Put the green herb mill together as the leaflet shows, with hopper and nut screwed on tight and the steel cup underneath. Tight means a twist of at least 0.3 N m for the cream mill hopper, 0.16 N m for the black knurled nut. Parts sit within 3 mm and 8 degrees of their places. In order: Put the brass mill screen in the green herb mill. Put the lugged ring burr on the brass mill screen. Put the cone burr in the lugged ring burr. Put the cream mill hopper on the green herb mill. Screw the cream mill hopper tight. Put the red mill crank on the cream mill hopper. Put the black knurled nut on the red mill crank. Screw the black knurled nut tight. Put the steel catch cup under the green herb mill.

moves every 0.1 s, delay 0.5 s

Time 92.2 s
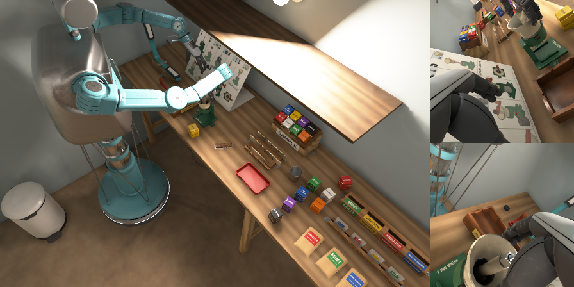C554 R485780523501600499417501555090t515495624i524599625m507600625e458724463 L471781586500600500423500563096t515512623i521394624m504394625e384721614

R501500500501514500500t500518502i499490502m499493500
R500500499501525500500t501523502i499488502m499489500
R500500499501537500500
R500500500501547500500i499488501m500488499
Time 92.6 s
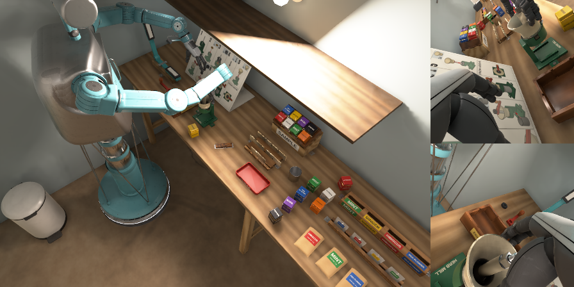C554 R485780523501600499419501559089t515494624i524601625m507595625e458725461 L471781586500600500423500563096t515512623i521394624m504394625e384721614

R500500500501552500500t502521501
R500500500501553500500
R500499500502553500500
R499499500502553500500
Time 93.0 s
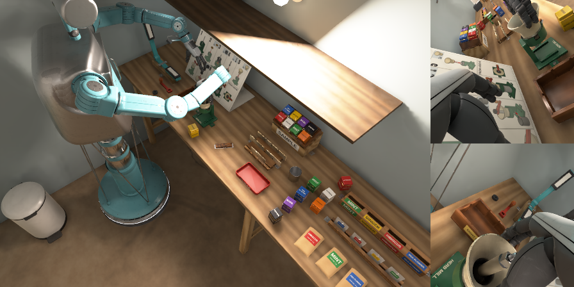C554 R485780523501600499438501578084t514498624i524598625m506595625e457732449 L471780586500600500423500563096t515512623i521394624m504394625e384721614

R500499500502553500500
R500499500502553499500
R500499500502553499500
R501498500502551499500
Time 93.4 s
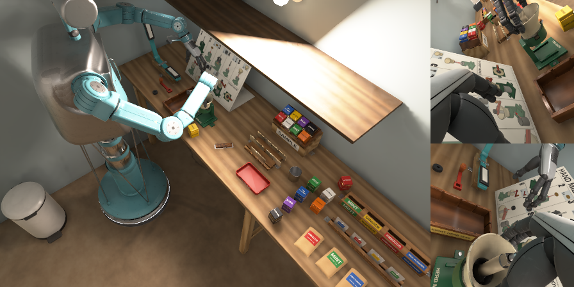C554 R485780522501600498508502600084t515497625i524597625m507594625e452741435 L471781586500600500423500563096t515512623i521394624m504394625e384721614

R500498500502543499500
R500498500501532498500
R500498500500517498500
hold
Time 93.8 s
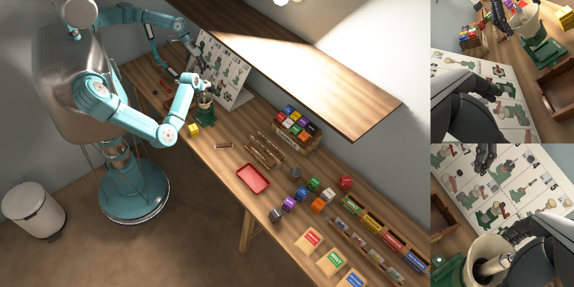C554 R485780522500600498575501566084t515497624i524597625m507594625e444750441 L471781586500600500423500563096t515512623i521394624m504394625e384721614

hold
R501498500501499498500t501517501i500492501m499492500
R501498501501498498500t500506501i500497501m500497500
R500498500500497498500t499500500i500501500m500501500
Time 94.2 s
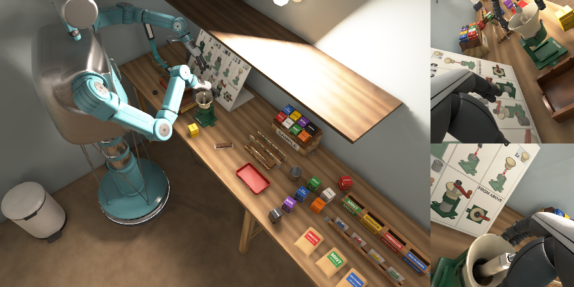C554 R485780522499600499599501517084t515497624i524597625m507594625e439752451 L471781586500600500423500563096t515512623i521394624m504394625e384721614

R500498500500495498500t500499500i500502500m500502500
R500499500500486499500i500502500m500502500
R500500500500474500500t500499501i500502500m500502500
R500501500499461500500t499496500i500505500m500507500e515491469
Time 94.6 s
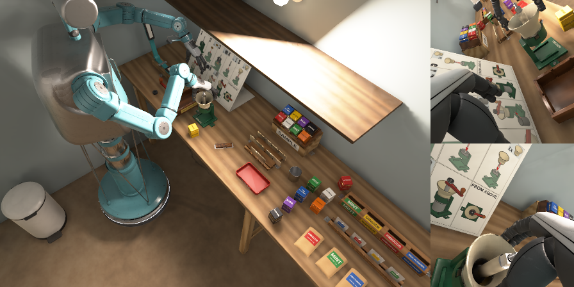C554 R485780522499600499599501516084t515496624i524597625m507594625e439752451 L471780586500600500423500563096t515512623i521394624m504394625e384721614

R500501499499451500500t499494499i500506499m500511500
R499501499499447501500m500508500
R499501500500446501500t500498499
R500501500500446501500
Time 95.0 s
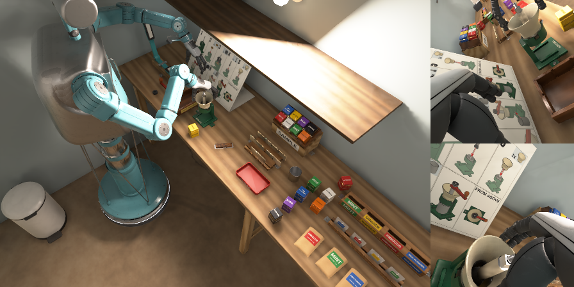C554 R485780523501600500595499531090t516493624i524600625m507596626e441752446 L471780586500600500423500563096t515512623i521394624m504394625e384721614

R501500500499446501500
R501500500499445501500
R500500500500445501500
R500500500500446501500
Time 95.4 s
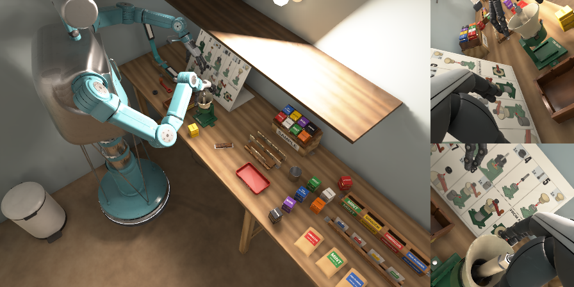C554 R485780523501600499553501585096t515487623i524606624m507606626e449744435 L471780586500600500423500563096t515512623i521394624m504394625e384721614

R499500501500448501500
R499500501500457500500
R500500500499468500500
R501500499499482500500
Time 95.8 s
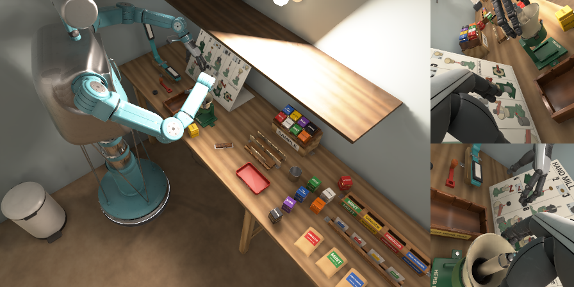C554 R485780522501600499476502597096t515488623i524606624m507606626e457735442 L471781586500600500423500563096t515512623i521394624m504394625e384721614

hold
hold
hold
R500501500
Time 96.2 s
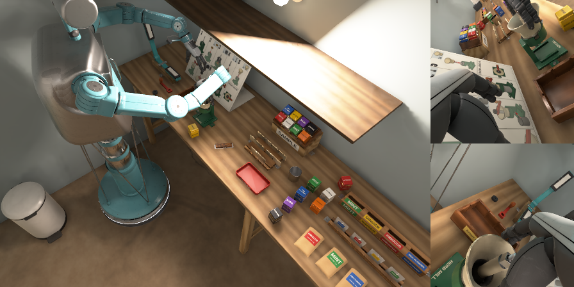C554 R485780523501600500420500560096t515488623i524606624m507606626e459724462 L471781586500600500423500563096t515512623i521394624m504394625e384721614

hold
hold
R500500500500501500500t500509502i500497501m500497500
R500500500500503500500t500511502i500495502m500495500
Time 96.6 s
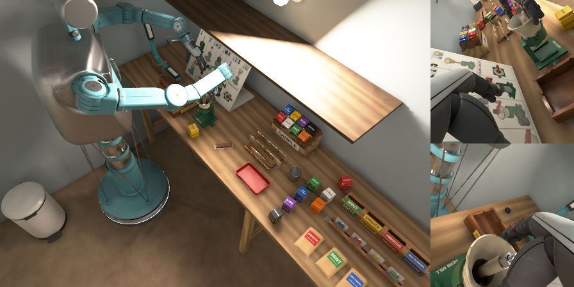C554 R485780523500600500415501552096t515488623i524606624m507606626e458722465 L471780586500600500423500563096t515512623i521394624m504394625e384721614

R500500500500503500500i500496501
R500500500500503500500t500501500i500495500m500496499
R500500500500503500500i500502499m500496499
R500500499500503500500m500495500
R501500500500503499500m500494501
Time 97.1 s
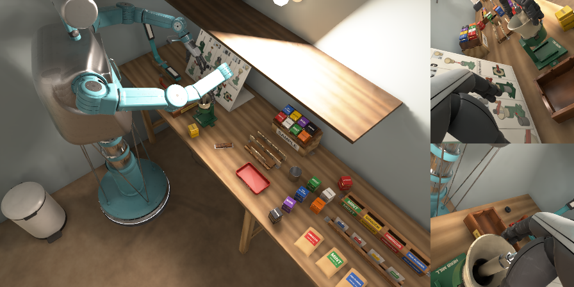C554 R485780523501600500416501554095t515494624i524604625m507604626e458723464 L471781586500600500423500563096t515512623i521394624m504394625e384721614

R501500500500503499500m500494500
R501500500500503500500m500495500
R501501500500505500500t500507501i499501500m500499500
R501501500500513500500t500516502i499497501m500495500
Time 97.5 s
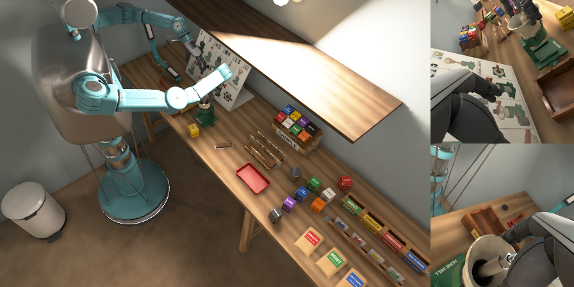C554 R485780523500600499418501557091t515494624i524601626m507598625e458724462 L471780586500600500423500563096t515512623i521394624m504394625e384721614

R500500499501524500500t500523502i499493502m500491500
R500500500501536500500i499491502
R500500500501546500500t501521501i499490502m500489499
R500500500501550500500
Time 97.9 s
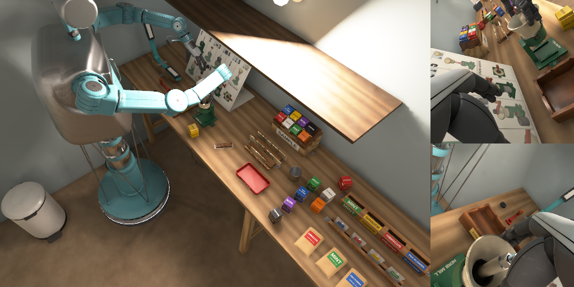C554 R485780523501600499421501561089t515494624i524601626m507595625e459725460 L471780586500600500423500563096t515512623i521394624m504394625e384721614

R500499500502551500500
R499499501502551500500
R499499501502551500500
R500499501502551500500
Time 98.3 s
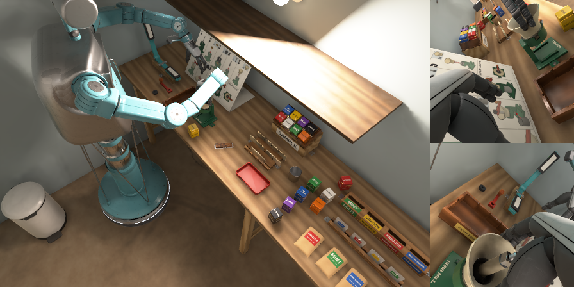C554 R485780522501600499459502591085t515498625i524600626m507595625e457734444 L471780586500600500423500563096t515512623i521394624m504394625e384721614

R501499501502550500500
R501498501502547499500
R501498501502541499500
R501498501502530499500
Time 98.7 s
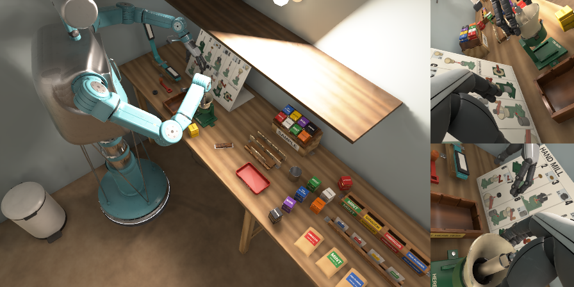C554 R485780522501600498531502595085t514498624i524600626m507595625e452741434 L471781586500600500423500563096t515512623i521394624m504394625e384721614

R501498500501520498500
R501498500501515498500
R501498500500514499500
R501498500500513499500
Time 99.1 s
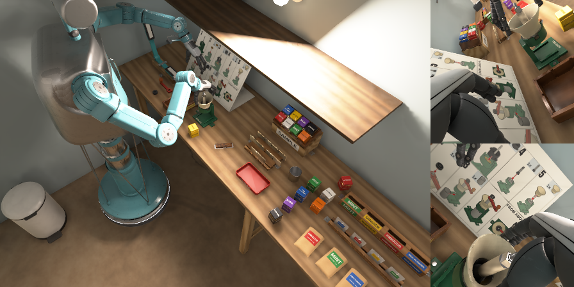C554 R485780522500600499584501555085t514497624i524600626m507595625e445749441 L471781586500600500423500563096t515512623i521394624m504394625e384721614

R501498500500513498500
R501498500501514498500
R501498500501514498500t502521502i499493502m499489500
R501498500500514498500
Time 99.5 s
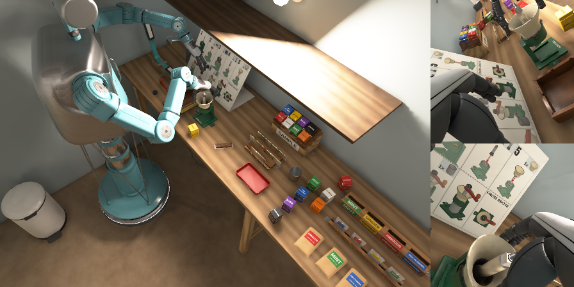C554 R484780522499600499595501532085t515497624i524599626m507595625e443751446 L471780586500600500423500563096t515512623i521394624m504394625e384721614

R501499500500513498500
R501499500500508499500
hold
hold
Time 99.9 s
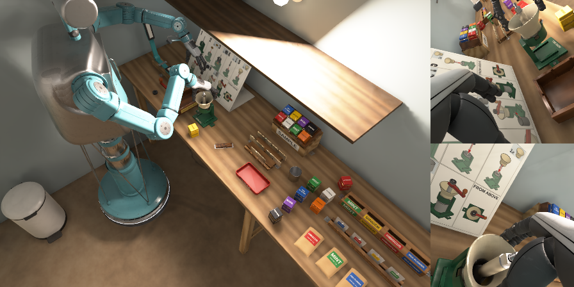C554 R485780523499600500599501513085t515497624i524599626m506594626e441752451 L471780586500600500423500563096t515512623i521394624m504394625e384721614

R501499500500499498500t501517501i499495501m500493499
R501499500499498498500t500506501i500498501m500498500
R500499500499497499500t500499500i500501500m500501500
R500499500500495499500i500502499m500502500
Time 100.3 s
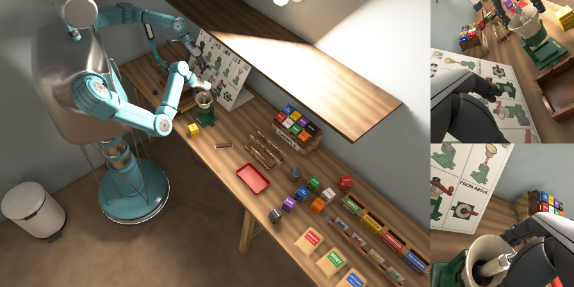C554 R485780523499600500600501500086t515496625i524599626m506594626e439752454 L471780586500600500423500563096t515512623i521394624m504394625e384721614

R500500500500486499500t499499501m500502500
R500501499499475500500t499499500m500502500e509497476
R499501499499463501500t499496499i500504499m500507500
R499501500499454501500t500496499i500507498m500510500
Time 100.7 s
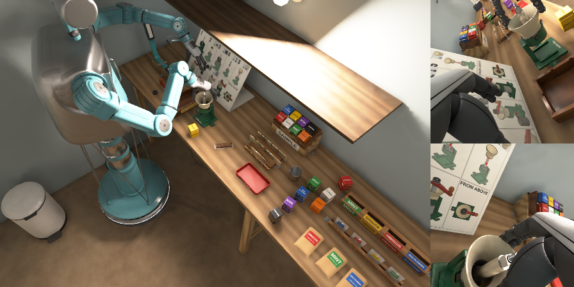C554 R485780523500600499600500502088t516494624i524599626m506594626e440752454 L471781586500600500423500563096t515512623i521394624m504394625e384721614

R499501500500449500500i501508497m501508499
R499500500500448500500i500505498
R500500500500449501500i500502499
R501500500499451501500
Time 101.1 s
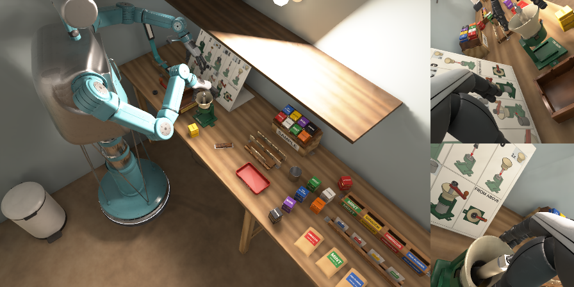C554 R485780523501600499593500536093t515491624i524599626m506598626e443750445 L471780586500600500423500563096t515512623i521394624m504394625e384721614

R501499500500459501500t500501500
R500499500500470501500
R499500500500484500500
R500500501500494500500
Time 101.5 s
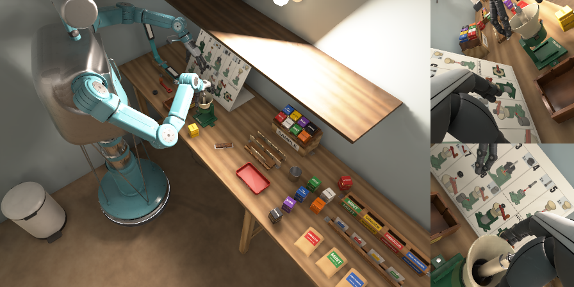C554 R485780522501600499544500590096t515487623i524603625m507606625e450743434 L471780586500600500423500563096t515512623i521394624m504394625e384721614

hold
R500500500
hold
hold
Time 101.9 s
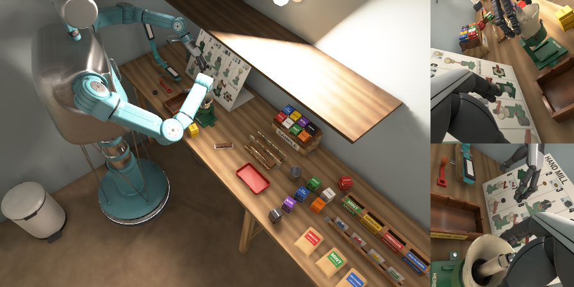C554 R485780523501600500501500600096t515488623i523602626m507606625e455738435 L471781586500600500423500563096t515512623i521394624m504394625e384721614

R500501499
hold
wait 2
Ri501505498
Ri501506498
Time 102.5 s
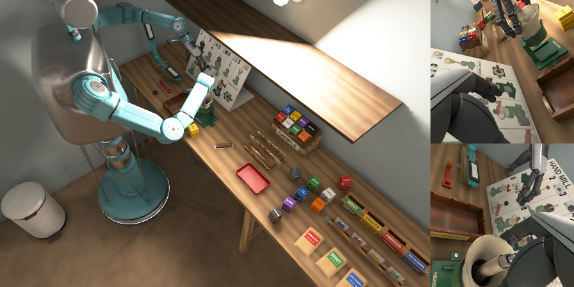C554 R485780523501600500499501600096t515488623i523602626m507606625e455738435 L471780586500600500423500563096t515512623i521394624m504394625e384721614

Rt500504501i500502499m500499500
R500500500500501500500t500510502i500496500m500495500
R499500500500502501500t500510501i500495501
R499500500500503501500t500507501i500493501m500495500
R500500500500503501500t500499500i500494500m500495500
R500500501500503500500t501499500i500499500m500495500
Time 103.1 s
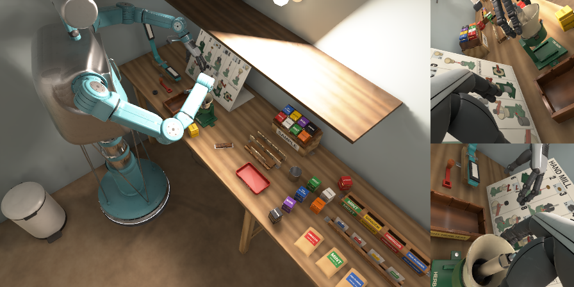C554 R485780522501600499499501600096t515489623i524605624m507606625e455738435 L471781586500600500423500563096t515512623i521394624m504394625e384721614

R500500500500503500500i500501500m500495500
R499500500501503500500m500495500
R500500500501503500500t500504501i500498500m500499500
R500500500500503500500t500512502i499494501m500496500
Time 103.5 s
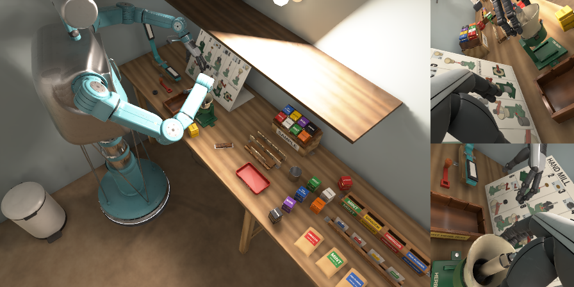C554 R485780522500600499503501600089t514496624i524598625m507600625e454738435 L471781586500600500423500563096t515512623i521394624m504394625e384721614

R500499500500503500500t501520502i499490501m500492500
R500499500500506500500t501523502i499489502m500490500
R500499500500510500500m500490500
R500499500500513500500t502522501m500490499
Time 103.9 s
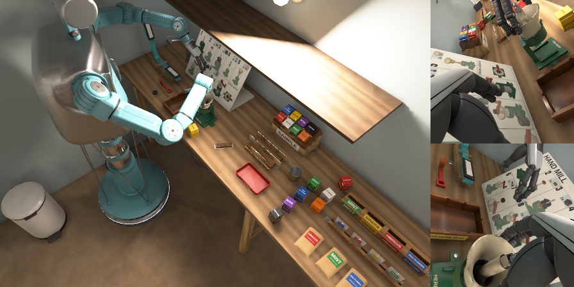C554 R485780523500600500507500600088t515494624i524599625m507596625e454739435 L471781586500600500423500563096t515512623i521394624m504394625e384721614

R500499500501513500500i499489501
R500499500501513499500
R500499500500513499500
R500499501500514500500
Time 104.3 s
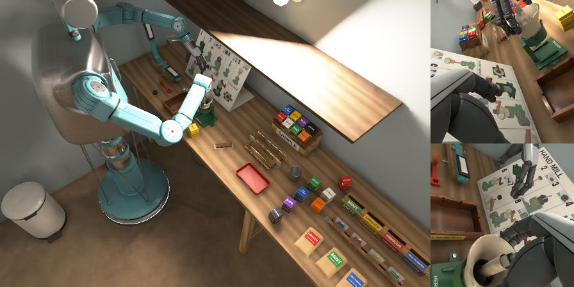C554 R485780522500600499516501599085t514497625i524597626m507596625e453739434 L471781586500600500423500563096t515512623i521394624m504394625e384721614

R501499500501514500500
R501499500501513500500
R501499500500513500500t505522501m499489500
R501499500500511499500
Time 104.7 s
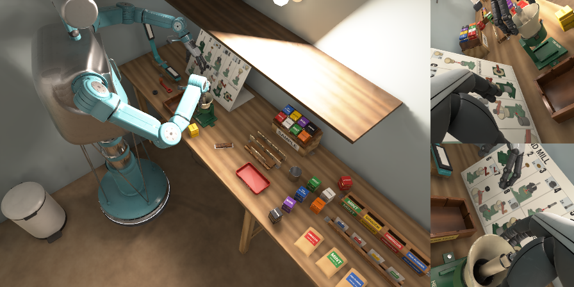C554 R484780522500600499535501594084t514497624i525597625m507596625e452742433 L471781586500600500423500563096t515512623i521394624m504394625e384721614

R501499500500508499500
R501499500500506500500
R501499500500506500500
R501499500501506500500t506522502i497490502
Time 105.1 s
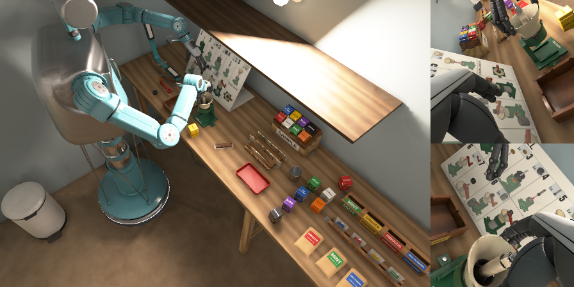C554 R484780522499600500552501586084t513497624i525597625m507596625e450744434 L471780586500600500423500563096t515512623i521394624m504394625e384721614

R501499500500506499500
R501499500500506499500
R501499500500506500500t507522501
R501499499500506500500
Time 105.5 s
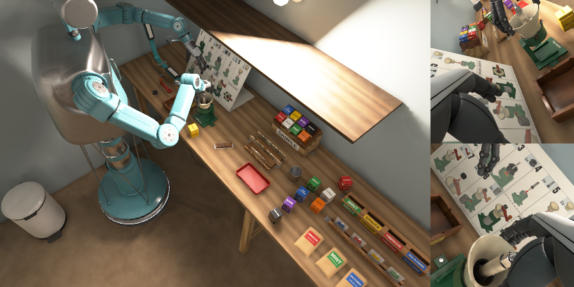C554 R484780522499600499559501581084t513497624i526597625m507595625e449745435 L471780586500600500423500563096t515512623i521394624m504394625e384721614

R500500500500498500500
Rt508522502i496489501
hold
hold
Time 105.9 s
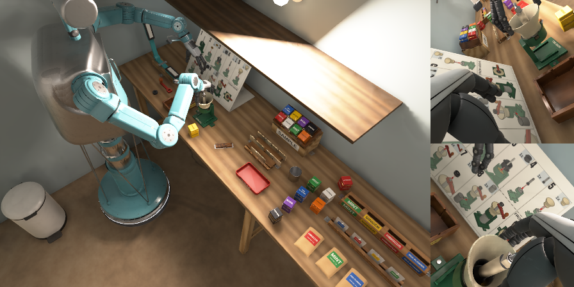C554 R484780523500600500564500577085t513497624i526597626m507595626e448746435 L471780586500600500423500563096t515512623i521394624m504394625e384721614

hold
hold
Rt504523501m500491499 Li501500500
Li502500500m501500500
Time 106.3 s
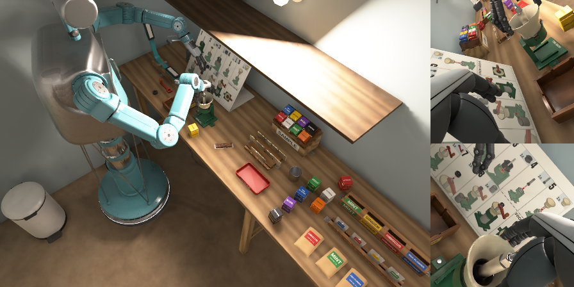C554 R485780522500600499562501578085t516496625i524597626m506595626e448745435 L471781586500600500423500563096t515512623i521394624m504394625e384721614

Li502500500m502500500
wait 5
R500500500500503499500t502511501i499494501m500495500 L496500499500504500500t500495501i501509501m500506500
R500500500500504499500t500499500i500499500m500499500 L491500497500510500500t500490501i501514501m500511500
Ri500501500m500501500 L481500494500521500500t500488501i500514500m500512500
Rt501499500i499502500m500502500 L472500491500532500500t500487500i500511500m500512500
R500498500500500500500t501499500i499502500m500502500 L465500489500540500500t500488500i500512500m500512500
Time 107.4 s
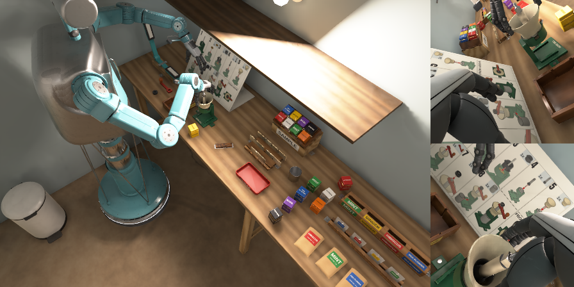C554 R484780522499600499562501578084t515497624i524597626m506595625e448745435 L471781586500600500423500563096t515512623i523394624m506394625e384721614

R500496500500498500500t501498500m500503500 L461500488500544500500t500488500i500513500m500512500
R501488500t501495500i500505500m500508500 L460504488500547501500t500488500i500510500m500512500
R501479499t500496500i500504500m500508500 L462508488500547501500t500490500i500505500m500505500e509500495
R503466495500498500500m500505500 L465515489500547501500t500497500m500505500e512502492
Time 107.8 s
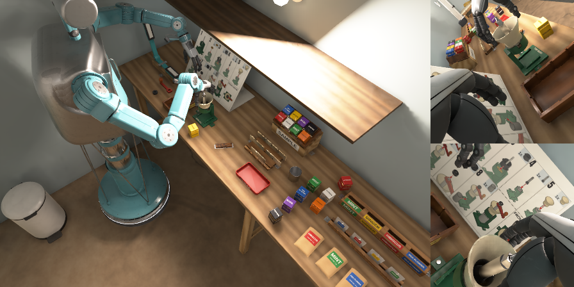C554 R484780523500600499565500576089t515494624i524599625m506597625e448746436 L463781583500600500444500583075t515499624i524411625m506407625e383721614

R507456489500495500500m500500499 L468522490500547501500t500497500m500504500e514506489
R514454478500490500500m500499500 L471528491501544501500t500499500i500502500m500502500
R521455468500485500500 L476530492501539501500t500492499i500505499m500504499
R526456460500481500500 L483529494500528500500t500498500i500501500m500501500
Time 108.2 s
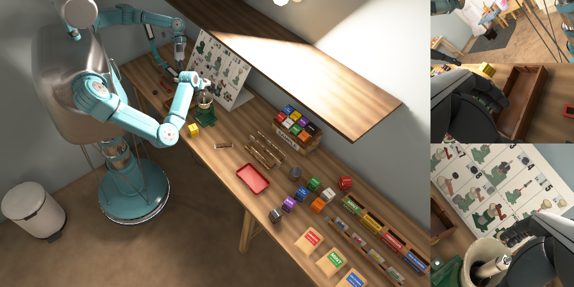C554 R485775522500600499563500578096t515490624i524604625m506604626e450744436 L447782578501600500507500600047t515484624i524424625m506421625e384722613

R529458457500480500500 L489527496500517500500t500501500i500498500
R528461458500480500500 L495520499500508500500
R525465462499482501500 L498513500
R519474472499487501500 L500506500
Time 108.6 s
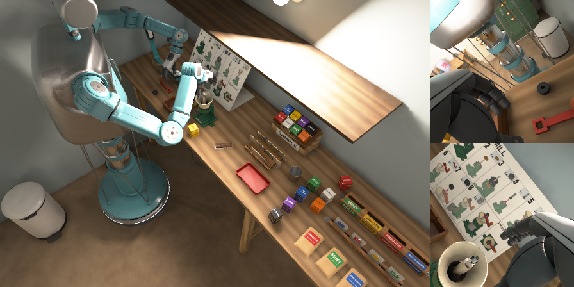C554 R490757514501600500552500586096t515489623i524604625m506605625e456735429 L435793574500600500565500576041t515481624i524427625m506424625e389726608

R512484483500491500500 L500502500
R505493492
hold
hold
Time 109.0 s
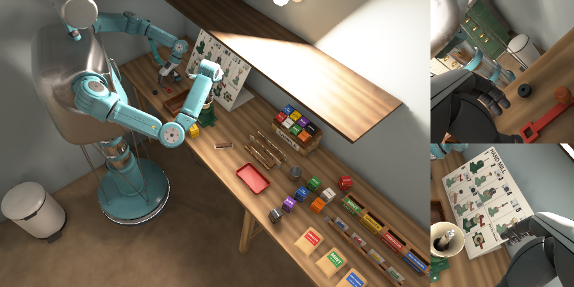C554 R502740496500600500526500597096t515489623i524604625m506605626e461723421 L432802574500600500577500564042t515482624i524425625m506425625e391730605

hold
hold
hold
hold
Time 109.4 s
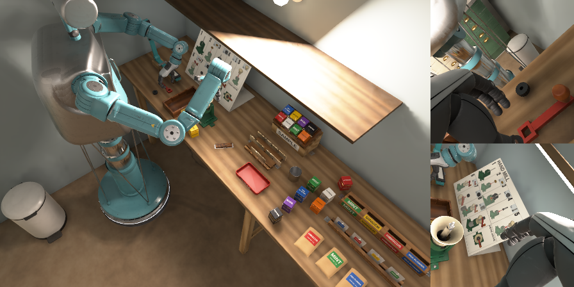C554 R505735492500600500518499598096t515489623i524604625m506605626e462720420 L432802574500600500577500564042t515482624i524425625m506425625e391730605

R501500501
hold
R500500500
hold
L500501500
L500504500
L501508500
L501516501
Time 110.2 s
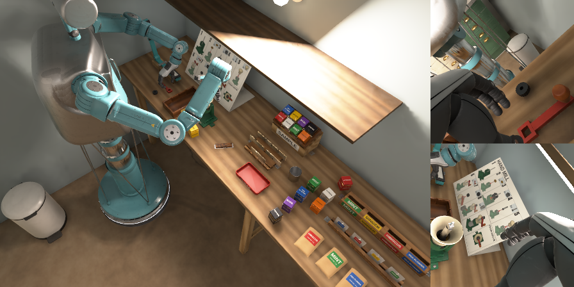C554 R505735492500600500518500598096t515489623i524604625m506605626e462720420 L432802574500600500577500564042t515482624i524425625m506425625e391730605

L500522501
L500523500501501500500
L501520500
L501514500500500500500
L500507500
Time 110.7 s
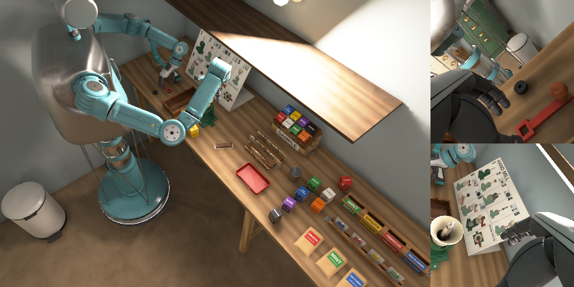C554 R505735492500600500518500598096t515489623i524604625m506605626e462720420 L432806574500600500576500564042t515482624i524425625m506425625e391731603

hold
hold
hold
Lt500497500i500502500m501503500
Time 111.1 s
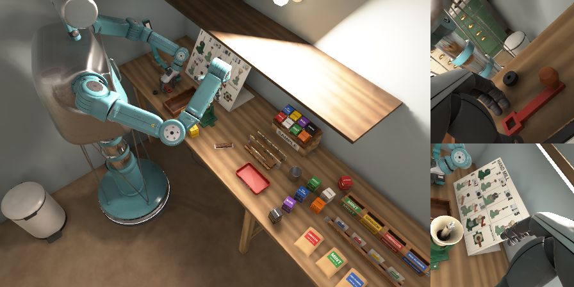C554 R505735492500600500518500598096t515489623i524604625m506605626e462720420 L432814574500600500577500564042t515482624i524425625m506425625e393735599

Lt500495500i500504500m501505500
Li500504500m500505500
Lt500496500i500504500m500505500
Lt500496500i500504500m500505500
Lt500496500i500504500m500505500
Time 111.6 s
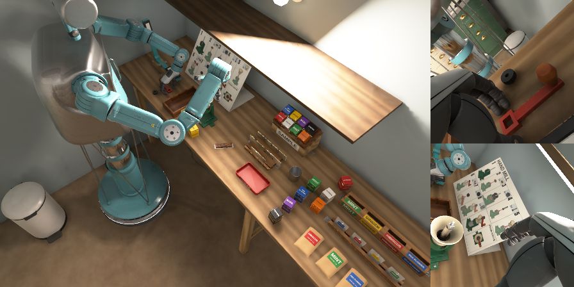C554 R505735492500600500518500598096t515489623i524604625m506605626e462720420 L432815574500600500577500564041t515481624i524425625m506426625e393735599

Lt500496500i500504500m500505500
Lt500496500i500504500m500505500
Lt500501500i500504500m500501500
Li500504500
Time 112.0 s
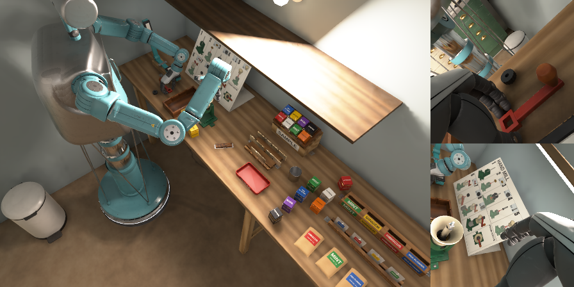C554 R505735492500600500518500598096t515489623i524604625m506605626e462720420 L432815574500600500577500564030t515476624i524430625m507432625e393735599

Lt500498499i499500500m500502499
Lt500490498i499502499m500505498
Lt501483496i499505498m499508497
Lt501480494i499508497m499510496
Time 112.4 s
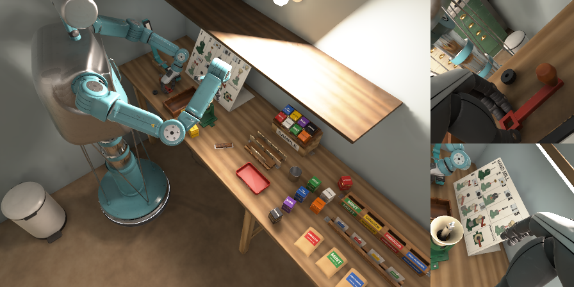C554 R505735492500600500518500598096t515489623i524604625m506605626e462720420 L432815574500600500577500564024t516474625i524435625m507436626e393735599

Lt501481495i499508498
L500497500
L500493500
L499483498e498490509
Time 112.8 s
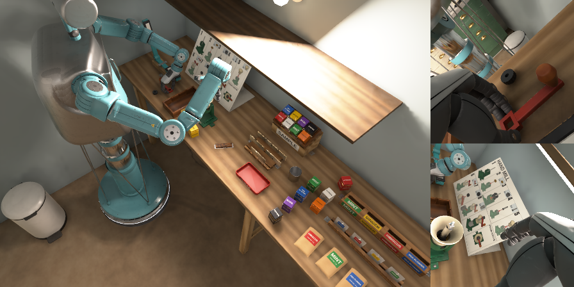C554 R505735492500600500518500598096t515489623i524604625m506605626e462720420 L432815574500600500577500564022t515473624i523436625m507436625e393735599

L498473492
L495465481
L492461469
L489460459
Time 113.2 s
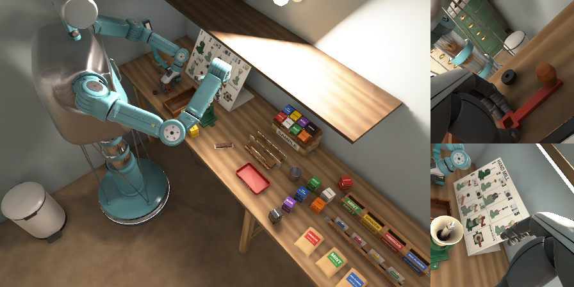C554 R505735492500600500518500598096t515489623i524604625m506605626e462720420 L432814574500600500577500564021t515472624i523436625m506437625e393735600

L487461453
L486464452
L488468457e511494495
L491477469
